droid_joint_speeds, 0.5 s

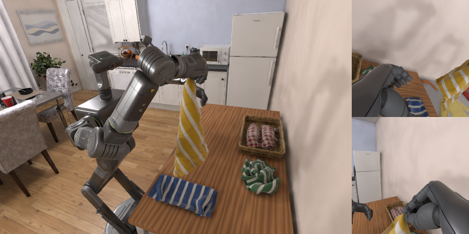R joints 107 25 -40 54 112 -84 10, 502 -92 1482, -18 70 -69, 68 60 42, 0, tips 12 41 125, 22 49 125, 4 47 125, -13 47 121, -27 49 110. L joints 64 92 -52 120 138 -34 34, 399 240 1230, 0 -94 -35, -100 0 0, 73, tips 15 -3 124, 21 -91 125, 4 -91 126, -13 -91 122, -27 -90 109. Torso joints 343. Base. Camera 707 -710 1674, -36 80 -48, 92 38 -6

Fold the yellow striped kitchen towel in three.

[0.00, 0.01, -0.02, 0.02, 0.02, 0.01, 0.01, 1.00, 0.000, 0.000, 0.000, 0.000, 0.000, 0.000, 0.000, 0.000, 0.000, 0.000, 0.000, 0.000, 0.000, 0.000, 0.000, 0.00, 0.01, 0.00, 0.00, 0.01, 0.00, 0.00, 0.24, 0.000, 0.000, 0.000, 0.000, 0.000, 0.000, 0.000, 0.000, 0.000, 0.000, 0.000, 0.000, 0.000, 0.000, 0.000, 0.000, 0.000, 0.000, 0.000]
